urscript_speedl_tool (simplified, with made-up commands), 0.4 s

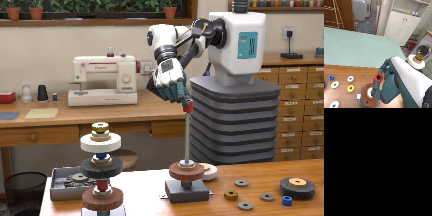R 72 285 1113, 40 91 -7, -17 0 -99, 11, tips 18 29 106, 17 65 108, 6 45 62, -10 42 56, -22 42 51. Base. Camera 551, 0 25 97, 100 0 0

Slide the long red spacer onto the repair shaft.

speedl(in_tool([-0.032, 0.000, 0.068, 0.00, 0.00, 0.00]), a=5)
rq_move(255)
set_thumb([0.000, 0.000, 0.000])
set_index([0.000, 0.000, 0.000])
set_middle([0.000, 0.000, 0.000])
set_ring([0.000, 0.000, 0.000])
set_little([0.000, 0.000, 0.000])
set_base([0.000, 0.000, 0.000])
